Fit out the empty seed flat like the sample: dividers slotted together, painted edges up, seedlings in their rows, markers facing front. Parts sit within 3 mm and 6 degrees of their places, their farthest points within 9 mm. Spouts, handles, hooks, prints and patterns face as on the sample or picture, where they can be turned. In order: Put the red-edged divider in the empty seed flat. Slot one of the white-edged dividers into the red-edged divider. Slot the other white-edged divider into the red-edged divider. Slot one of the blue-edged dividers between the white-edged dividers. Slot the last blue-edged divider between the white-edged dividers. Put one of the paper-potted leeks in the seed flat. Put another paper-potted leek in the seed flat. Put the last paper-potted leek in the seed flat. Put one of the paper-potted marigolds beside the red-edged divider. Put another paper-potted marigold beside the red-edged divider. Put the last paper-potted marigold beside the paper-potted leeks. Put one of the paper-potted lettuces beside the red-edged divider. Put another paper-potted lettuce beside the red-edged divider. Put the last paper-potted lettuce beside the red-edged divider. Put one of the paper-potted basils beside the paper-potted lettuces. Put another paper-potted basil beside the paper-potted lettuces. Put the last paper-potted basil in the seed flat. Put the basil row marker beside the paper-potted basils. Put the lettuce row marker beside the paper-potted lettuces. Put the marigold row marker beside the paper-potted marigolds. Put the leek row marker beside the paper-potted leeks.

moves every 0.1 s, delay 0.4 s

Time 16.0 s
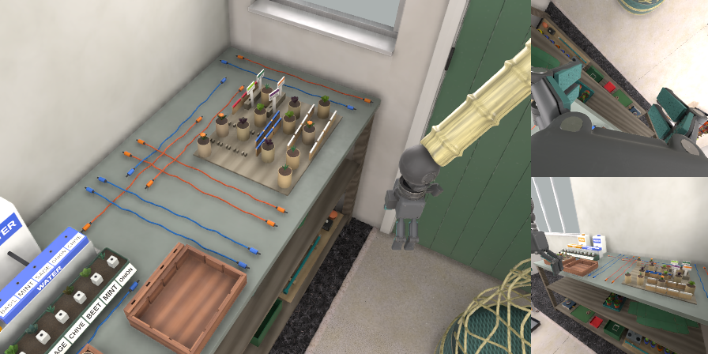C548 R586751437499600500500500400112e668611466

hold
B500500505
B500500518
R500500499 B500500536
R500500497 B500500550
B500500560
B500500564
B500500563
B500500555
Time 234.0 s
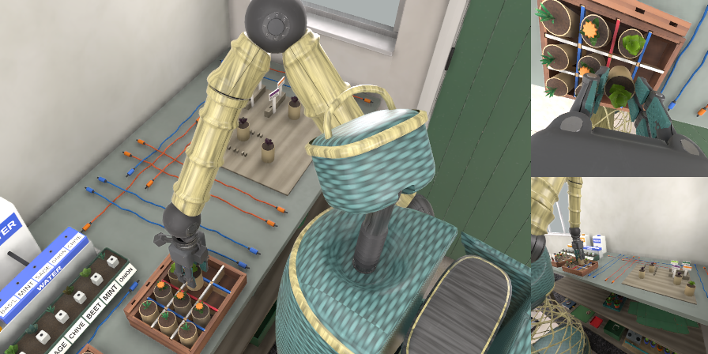C548 R456782423500600501549499587044e507623461

hold
hold
R500500500
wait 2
R500504501
R500510501
R499518500
R500523500
R500522500
R500517500
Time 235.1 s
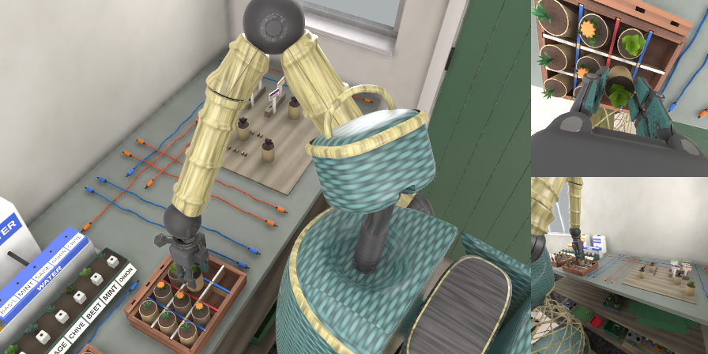C548 R456784423500600500549500587044e505624460

R500511500
R500506500
R500503500
hold
R500500500
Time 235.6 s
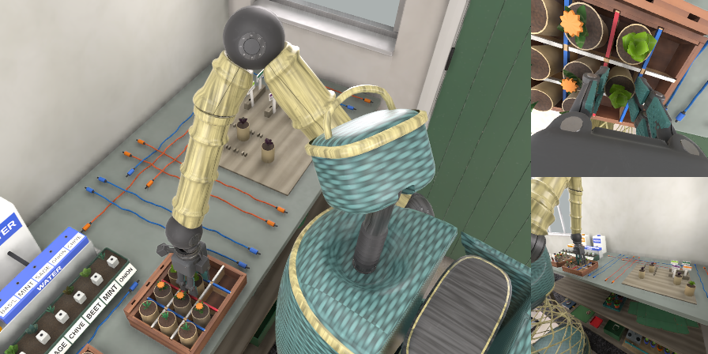C548 R455795423500600500549500587044e496629455

hold
R500500500500501500505
hold
R500500500500500500500
hold
hold
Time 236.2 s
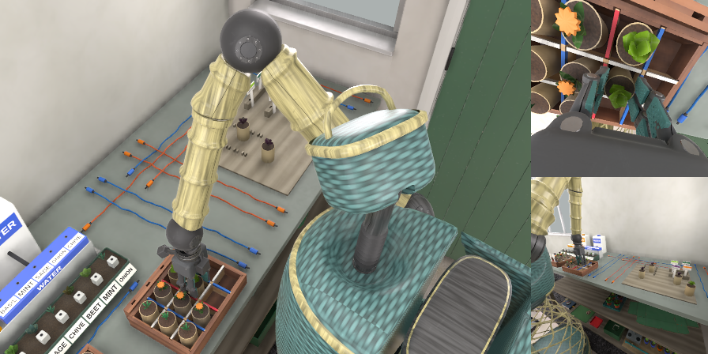C548 R455795423500600501549500587045e496629454

hold
R500499499
R500496500
R500491500
R500485500
R501479500
R502472503
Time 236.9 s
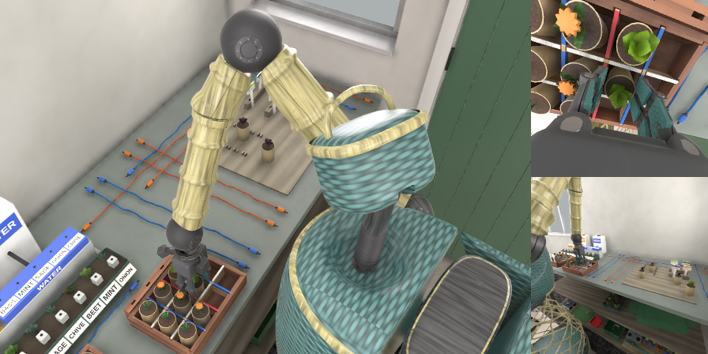C548 R455795423500600501549500587049e496629454

R505468509e532484519
R514473524500501500500
R522482538500503500500
R525490546500505500500
R526496547500506499500
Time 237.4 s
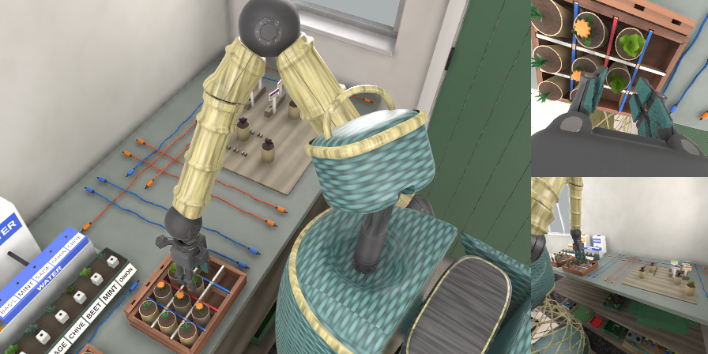C548 R456782425500600501549500587049e508622462

R527498547500507499500
R527499547501509500500
R528500548501509500500
R527500548501509499500
R527500548501509499500
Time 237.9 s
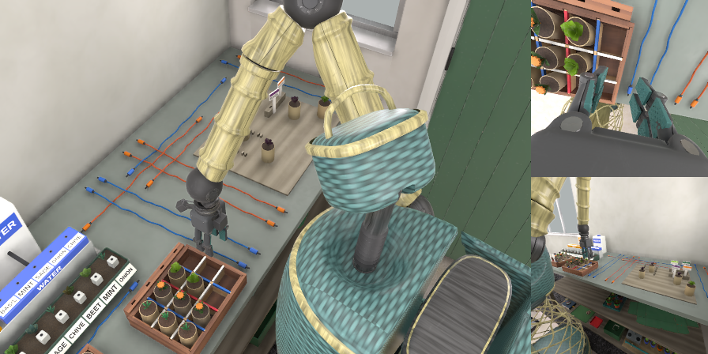C548 R469776449500600500557500582049e529619479

R526500547501508499500
R526500547501508500500
R527500548501509500500
R527500549501509499500
R526500548501509499500
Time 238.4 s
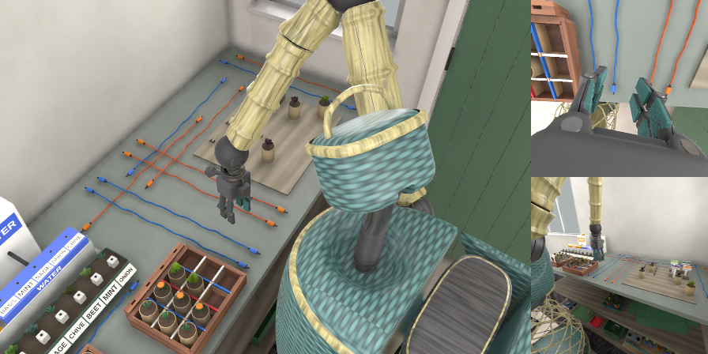C548 R484776476500600500570500571049e549619492

R526500548501509500500
R527500549501509499500
R527500549501509499500
R526500549501509499500
R526500548502508499500
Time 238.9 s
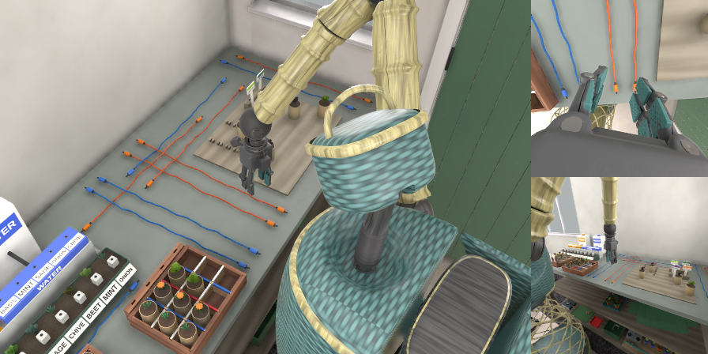C548 R498776502499600499581501558049e571623503

R526499548502508500500
R527499549501509500500
R527499549501509499500
R527500550501509499500
R525499549501509499500
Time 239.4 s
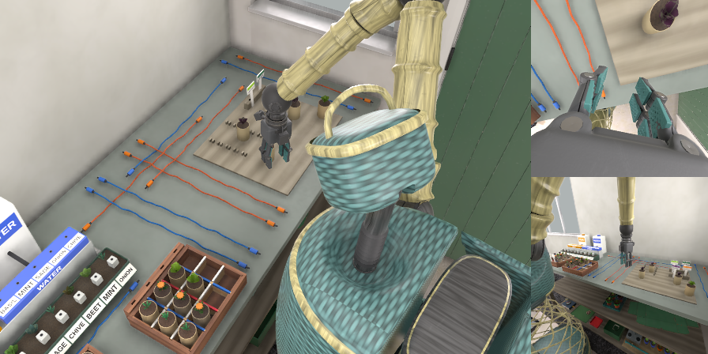C548 R513776529499600499590501544049e590629509

R526499549501509499500
R527499549501509499500
R527499549501508500500
R527499550501508500500
R527499549501509499500
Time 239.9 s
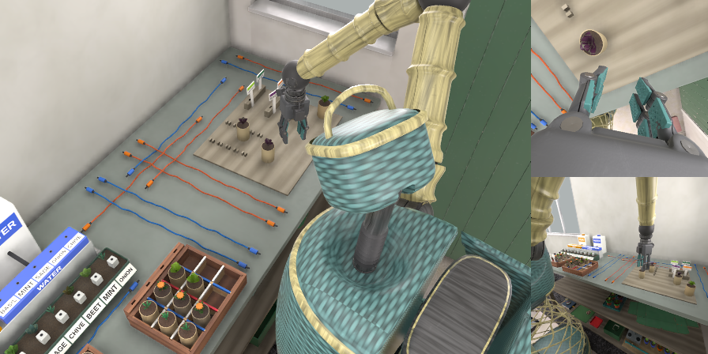C548 R527776556500600499596501529049e604636514

R527499548501509499500e509515509
R526499548501509499500e510517510
R526499548502508499500
R525500546501506500500
R523500541501504500500
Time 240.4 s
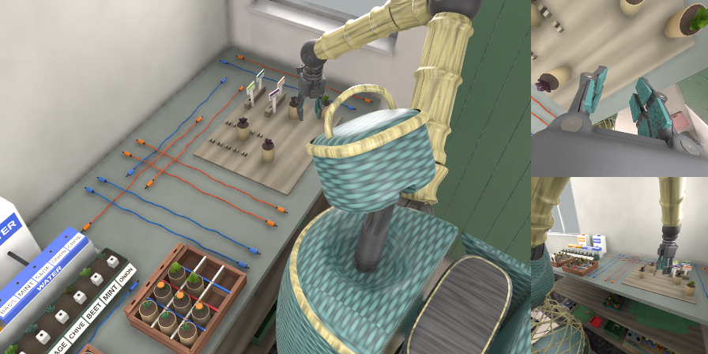C548 R542776583499600499599501513049e612645519

R519499535501503499500
R515498527
R509498517
R504498508
R501498502
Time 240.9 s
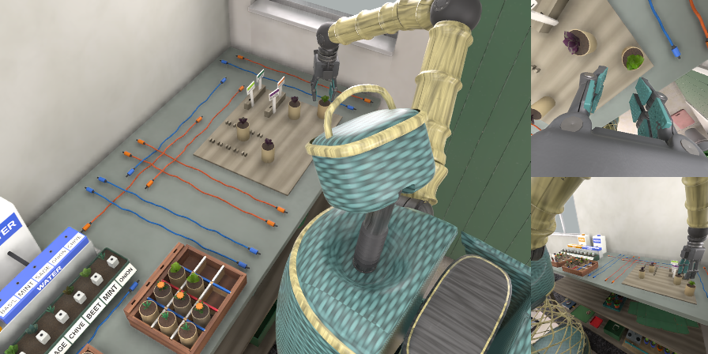C548 R555777607500600499600501502049e615655526

R499498499501500500500
hold
R498498497
hold
hold
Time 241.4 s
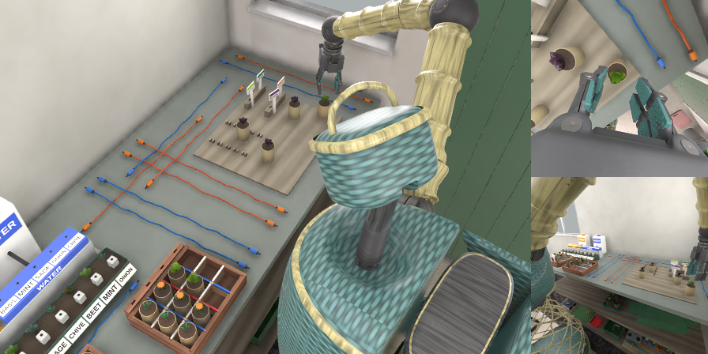C548 R558777613500600499600500502049e615656526

R498499498
R498499497
hold
hold
hold
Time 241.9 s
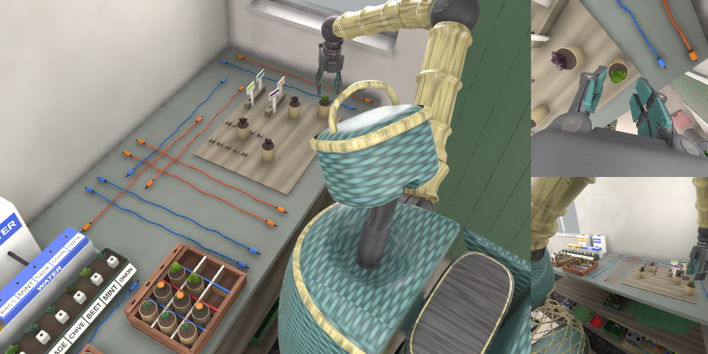C548 R557776612500600500600500502049e615656526

hold
R501501502500500500517
R502501502
hold
hold
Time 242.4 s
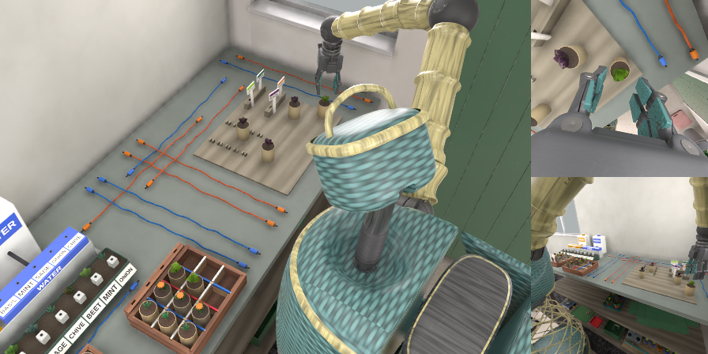C548 R557776611500600500600500502049e615657526

hold
hold
hold
hold
hold
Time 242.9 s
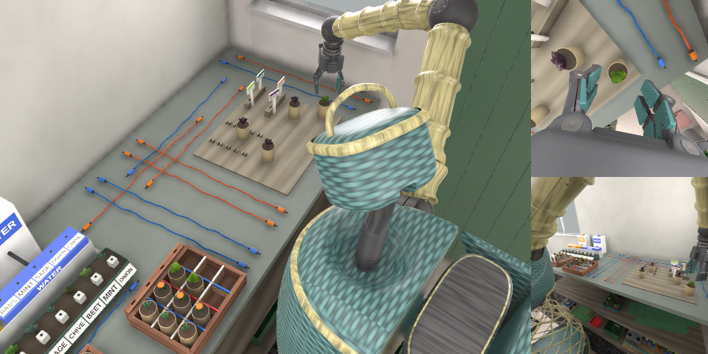C548 R558776612500600500600500502066e615657527

hold
hold
hold
hold
hold
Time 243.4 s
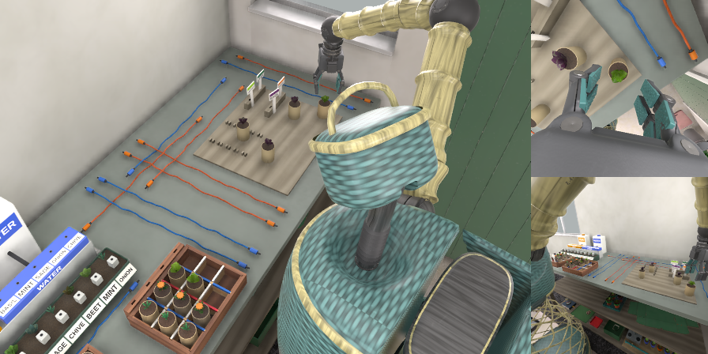C548 R557776612500600500600500502066e615656526

R500503501
R499507502
R498513503
R498519503
R499524501
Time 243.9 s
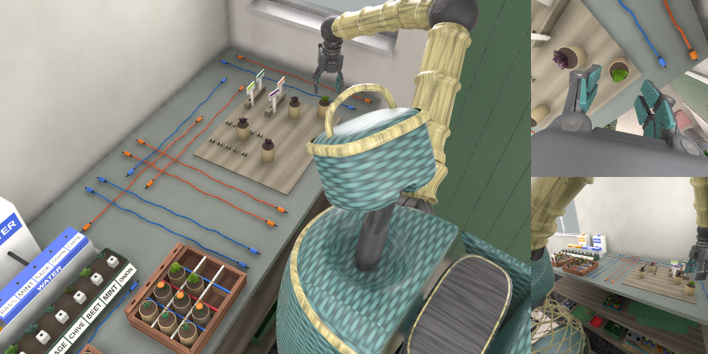C548 R557776612500600500600500502066e615657527

R499527499e499515509
R499525499
R499520499
R499512498
R499506498
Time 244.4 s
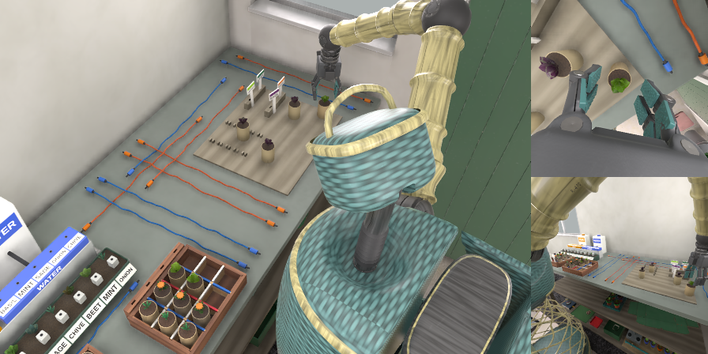C548 R556788613500600500600500502066e613663531

hold
R499499497
hold
hold
hold
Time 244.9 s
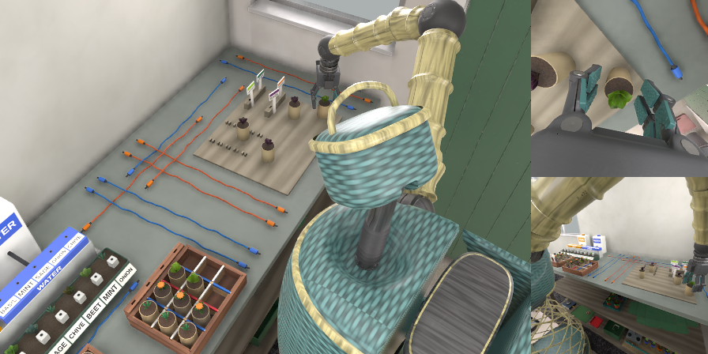C548 R557795614500600500600500502066e612666533

R499500499
hold
hold
hold
hold
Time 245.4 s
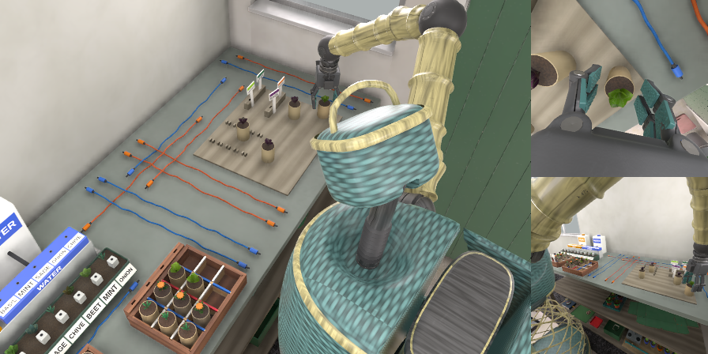C548 R556795613500600500600500502066e611665533

R501502500
R502503501
R502503502
hold
hold
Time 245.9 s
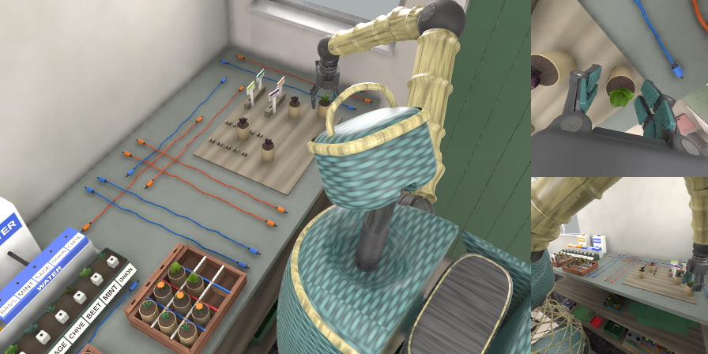C548 R556795613500600500600500502066e612666533

hold
hold
R499498499500500500476
hold
hold
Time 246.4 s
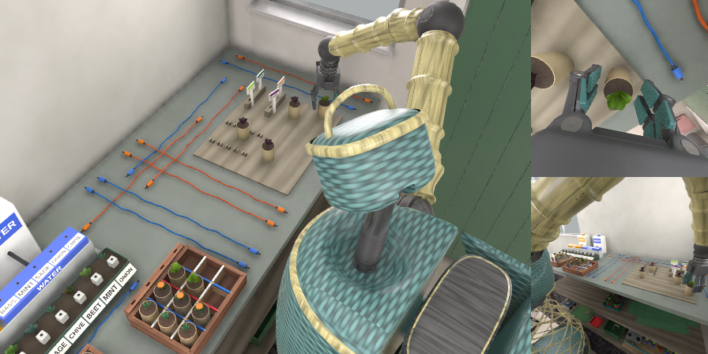C548 R557796614500600500600500502066e612667534

hold
hold
hold
hold
hold
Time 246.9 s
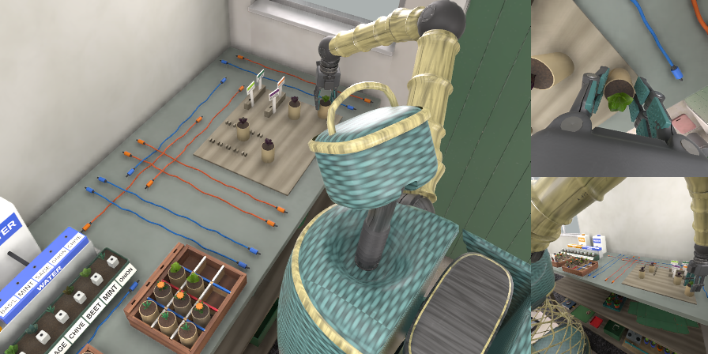C548 R557796614500600500600500502044e612667533

hold
hold
hold
R499499498
R499499498
hold
